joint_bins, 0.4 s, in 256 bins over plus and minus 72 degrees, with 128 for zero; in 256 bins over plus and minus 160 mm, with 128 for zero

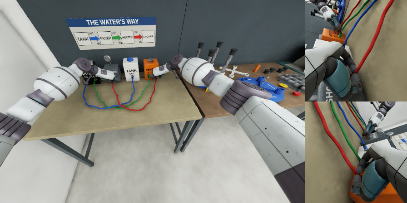R joints 105 17 -77 48 119 -48 -104, 1003 34 41, 53 24 -81, -24 96 13, 0, tips 26 47 132, 28 70 134, 9 55 80. L joints 84 49 -46 73 90 -54 -85, 926 392 40, 55 11 -83, -19 98 0, 0, tips 26 -46 132, 28 -69 134, 9 -54 85. Torso joints 383. Base. Camera 230 5 535, 70 5 -72, 7 -100 0

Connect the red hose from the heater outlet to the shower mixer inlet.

128 121 133 112 131 118 114 0 128 128 128 128 128 128 128 128 128 131 124 129 119 133 122 116 0 129 119 121 130 135 121 128 128 124 128 128 128 128
